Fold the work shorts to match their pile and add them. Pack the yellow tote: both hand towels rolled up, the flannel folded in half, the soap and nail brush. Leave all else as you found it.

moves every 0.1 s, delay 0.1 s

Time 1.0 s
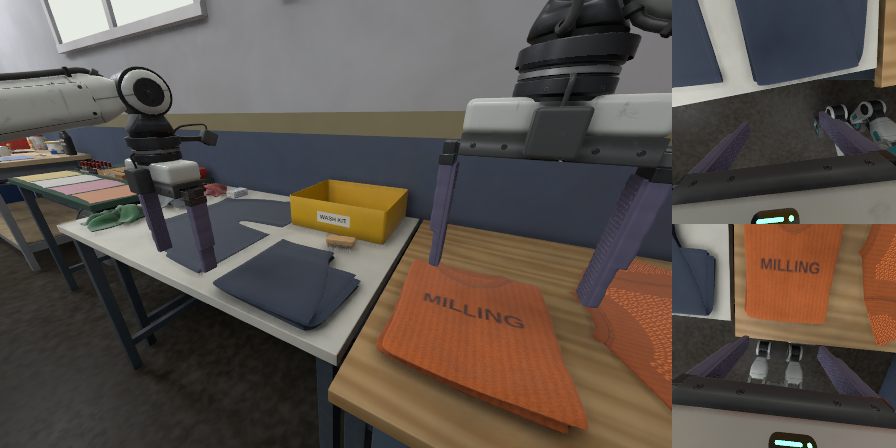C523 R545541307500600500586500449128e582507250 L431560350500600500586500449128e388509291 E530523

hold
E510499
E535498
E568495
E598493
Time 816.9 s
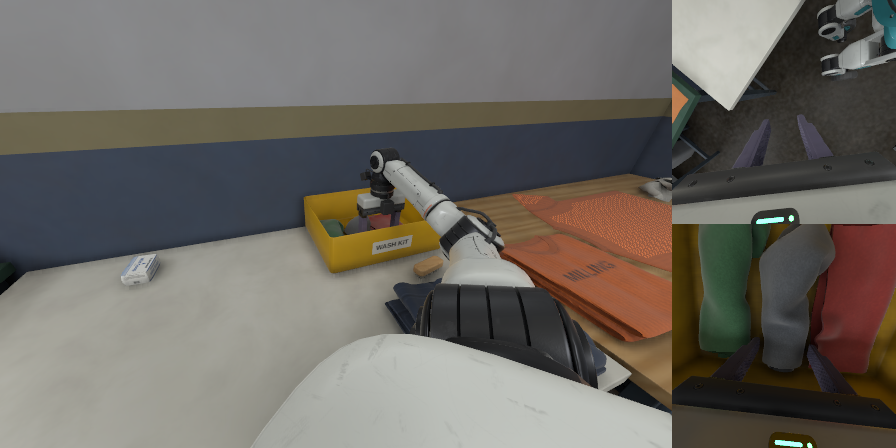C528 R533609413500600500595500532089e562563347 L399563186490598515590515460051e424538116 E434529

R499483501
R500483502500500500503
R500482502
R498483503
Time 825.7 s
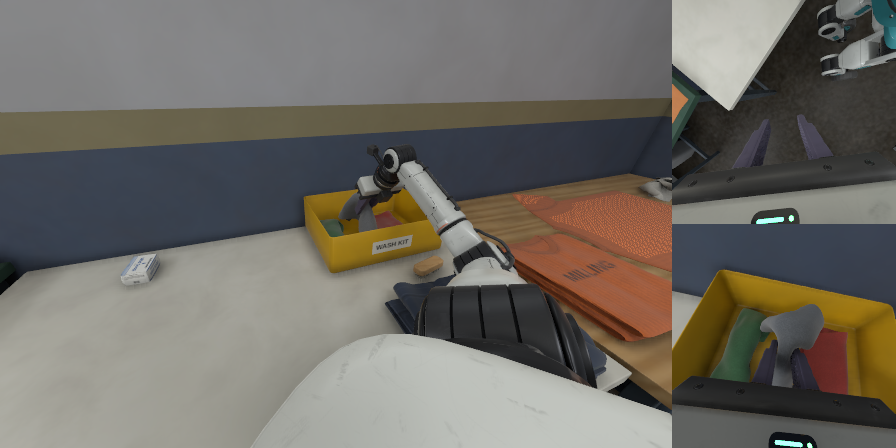C528 R522590439475577559592500539024e568573340 L399563187490598515590515459051e423538116 E434529

hold
hold
hold
hold
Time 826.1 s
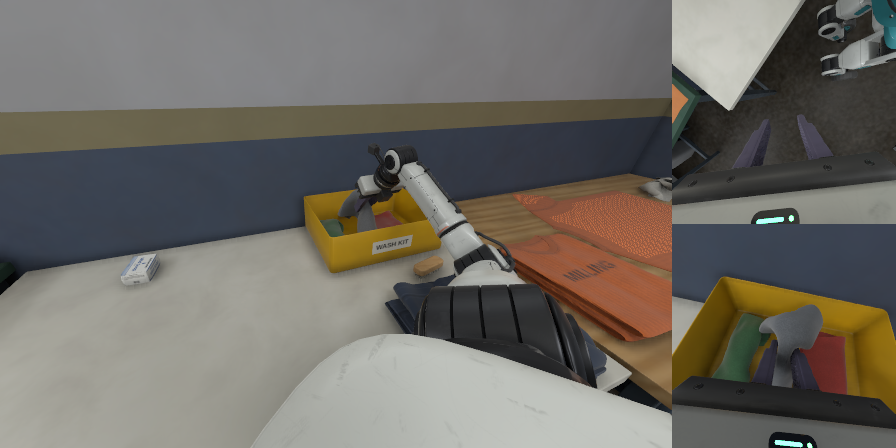C528 R522589439474575561592500539024e568575339 L399563186490598515590515459051e423538116 E434529

hold
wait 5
R499490502
R498479505
R498474506
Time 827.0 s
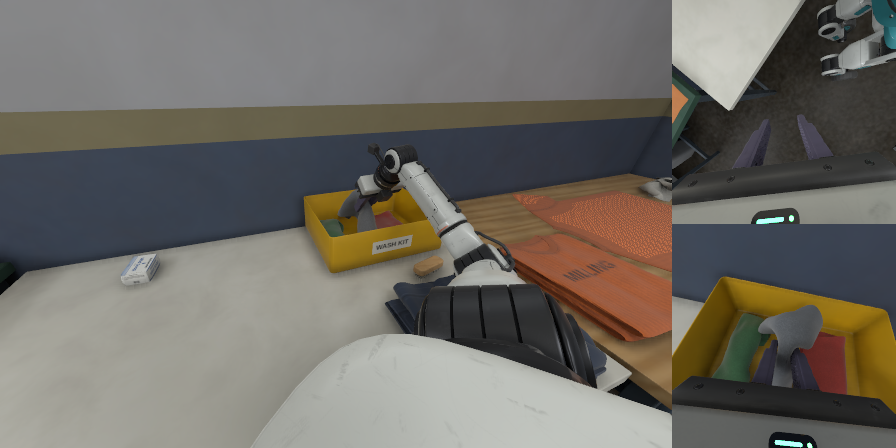C528 R522587439474575561592500539024e568574340 L399563186490598515590515460051e423538116 E434529

R498475505
R498476505
R498476505
R498476505
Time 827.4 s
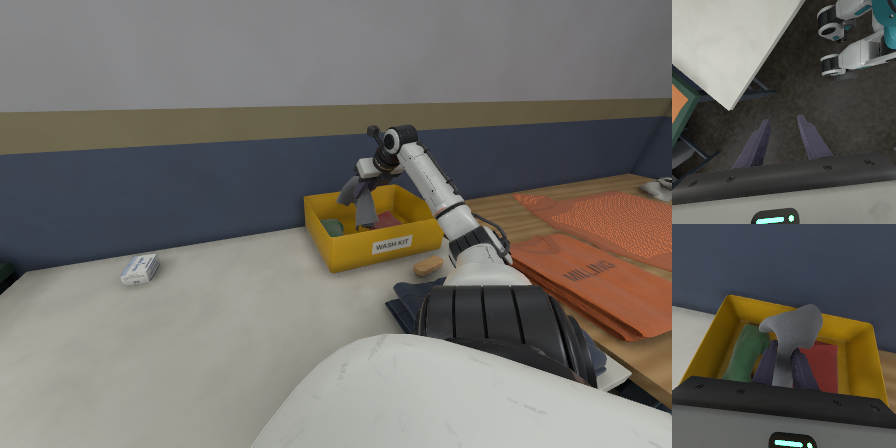C528 R521577442474575561592500539024e566567344 L399563186490598515590515460051e423538116 E434529

R498475505
R498477505
R497479506
R498480506
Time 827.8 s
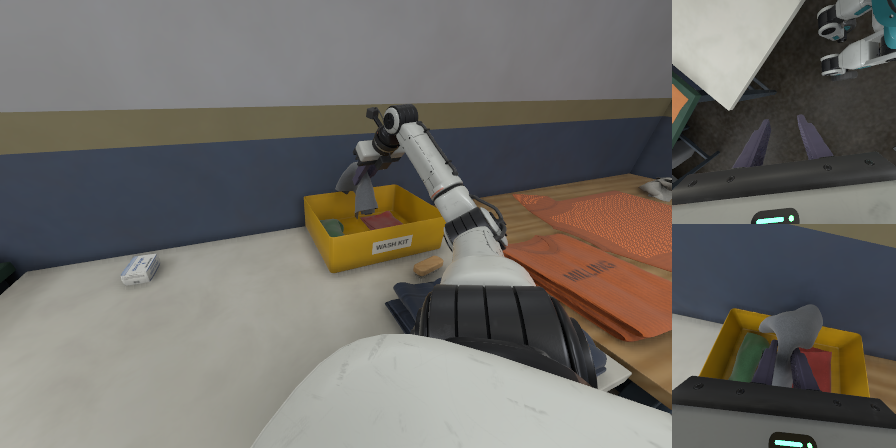C528 R520566444474575561592500539024e563559348 L399563186490598515590515460051e423538116 E434529

R498480505
R498480505
R498480506
R498480506
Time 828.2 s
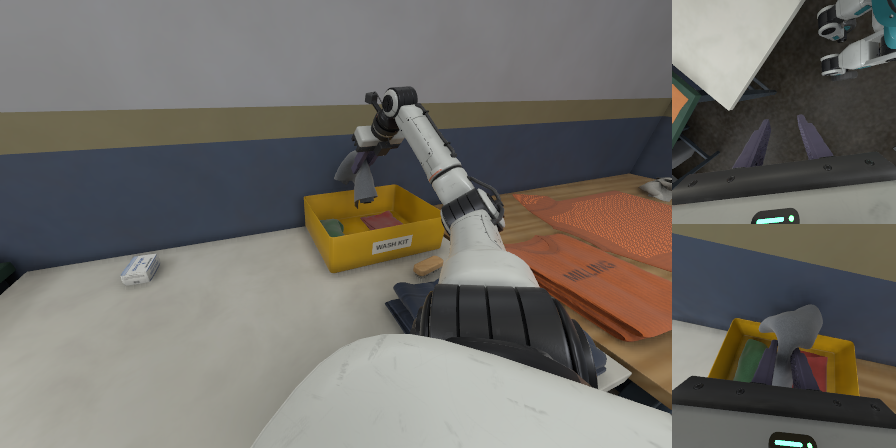C528 R519558447474575561592500539024e561551350 L399563186490598515590515460051e423538116 E434529

R498481506
R497488508
R496496511
R496500513
